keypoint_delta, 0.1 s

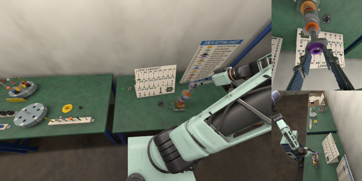R 418 457 432, -37 81 45, -77 0 -63, 35. Base. Camera 805, 0 78 63, 100 0 0

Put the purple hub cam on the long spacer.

R500509500473500478527500522 B500500500
